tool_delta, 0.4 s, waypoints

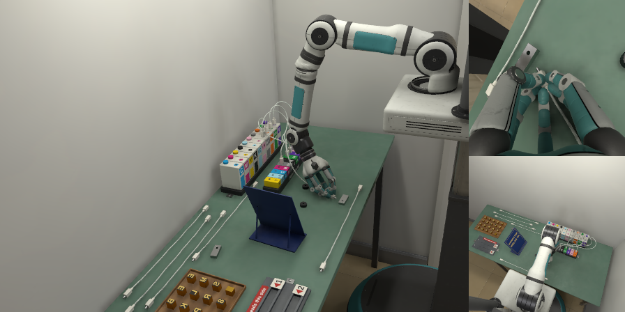R 257 964 1413, 38 78 -50, -47 63 62, 8, tips 0 -16 144, 12 -8 149, 9 3 142, -9 3 141, -12 -8 150. Base. Camera 1775, -5 48 88, 99 10 0

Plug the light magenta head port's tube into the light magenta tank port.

R499472475501500500492t500510495i476512482m489494493r511495494l526514482 B500500500
